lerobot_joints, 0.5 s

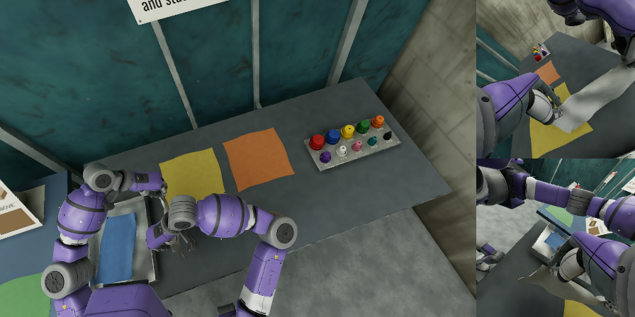R joints 146 43 -64 109 125 -84 -13, 419 -55 172, 0 0 -100, 0 100 0, 0, tips 16 42 122, 24 53 125, 6 51 124, -10 43 56. L joints 150 9 -78 51 121 -87 -41, 597 -55 169, 0 1 -100, 0 100 1, 0, tips 18 -39 122, 23 -53 125, 5 -46 125, -10 -43 56. Torso joints 189. Base. Camera 205 -284 989, 46 -8 -88, -30 -95 -8
{"right_j1.pos": 146.4, "right_j2.pos": 43.4, "right_j3.pos": -64.0, "right_j4.pos": 108.7, "right_j5.pos": 124.6, "right_j6.pos": -83.8, "right_j7.pos": -12.9, "right_grip.pos": 0, "right_thumb_x.pos": 15.6, "right_thumb_y.pos": 42.0, "right_thumb_z.pos": 122.2, "right_index_x.pos": 24.3, "right_index_y.pos": 52.6, "right_index_z.pos": 125.3, "right_middle_x.pos": 5.8, "right_middle_y.pos": 51.2, "right_middle_z.pos": 124.2, "right_ring_x.pos": -10.0, "right_ring_y.pos": 43.0, "right_ring_z.pos": 55.7, "left_j1.pos": 150.0, "left_j2.pos": 8.9, "left_j3.pos": -77.6, "left_j4.pos": 50.5, "left_j5.pos": 121.0, "left_j6.pos": -86.6, "left_j7.pos": -40.7, "left_grip.pos": 0, "left_thumb_x.pos": 18.2, "left_thumb_y.pos": -39.4, "left_thumb_z.pos": 122.5, "left_index_x.pos": 23.5, "left_index_y.pos": -53.4, "left_index_z.pos": 124.7, "left_middle_x.pos": 5.3, "left_middle_y.pos": -45.9, "left_middle_z.pos": 124.9, "left_ring_x.pos": -10.0, "left_ring_y.pos": -42.7, "left_ring_z.pos": 55.6, "t1.pos": 188.9, "forward.pos": 0.0, "left.pos": 0.0, "turn_left.pos": 0.0}

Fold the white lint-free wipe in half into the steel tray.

{"right_j1.pos": 146.5, "right_j2.pos": 41.7, "right_j3.pos": -64.3, "right_j4.pos": 108.2, "right_j5.pos": 123.8, "right_j6.pos": -83.2, "right_j7.pos": -12.0, "right_grip.pos": 0, "right_thumb_x.pos": 17.4, "right_thumb_y.pos": 58.2, "right_thumb_z.pos": 115.3, "right_index_x.pos": 21.0, "right_index_y.pos": 42.1, "right_index_z.pos": 120.6, "right_middle_x.pos": 5.2, "right_middle_y.pos": 42.1, "right_middle_z.pos": 119.2, "right_ring_x.pos": -10.0, "right_ring_y.pos": 42.9, "right_ring_z.pos": 55.8, "left_j1.pos": 149.7, "left_j2.pos": 10.2, "left_j3.pos": -77.3, "left_j4.pos": 51.1, "left_j5.pos": 120.9, "left_j6.pos": -87.1, "left_j7.pos": -41.2, "left_grip.pos": 0, "left_thumb_x.pos": 18.0, "left_thumb_y.pos": -56.6, "left_thumb_z.pos": 115.4, "left_index_x.pos": 21.3, "left_index_y.pos": -45.9, "left_index_z.pos": 121.1, "left_middle_x.pos": 4.9, "left_middle_y.pos": -35.6, "left_middle_z.pos": 118.7, "left_ring_x.pos": -10.0, "left_ring_y.pos": -42.1, "left_ring_z.pos": 56.2, "t1.pos": 188.9, "forward.pos": 0.0, "left.pos": -0.1, "turn_left.pos": 0.0}
